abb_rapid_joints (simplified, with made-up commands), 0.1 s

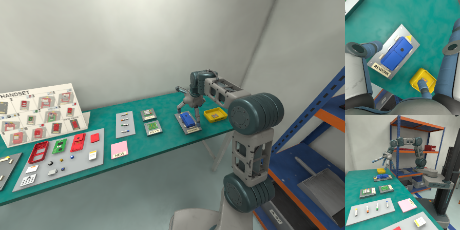R joints 14 -45 15 90 9 54 83, 650 183 145, 35 11 -93, 49 -87 8, 119, tips 0 -69 158, 124 0 138, 0 69 157, -124 0 138. Torso joints 470. Camera 22 178 649, 73 13 -67, 18 -98 0
MoveAbsJ [13.7,-45.1,15.1,89.6,8.5,53.8,83.1], v10, fine, tool0;
g_MoveTo 119.3;
Set_thumb [0.0,-69.2,157.5];
Set_index [123.8,0.0,138.4];
Set_middle [0.0,69.1,157.2];
Set_ring [-123.8,0.0,138.3];
Set_torso [470.0];

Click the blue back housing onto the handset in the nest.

MoveAbsJ [17.1,-53.5,3.5,104.7,13.5,37.8,84.3], v800, fine, tool0;
g_MoveTo 119.7;
Set_thumb [0.0,-69.5,156.9];
Set_index [124.2,0.0,138.2];
Set_middle [0.0,69.6,157.1];
Set_ring [-124.1,0.0,138.0];
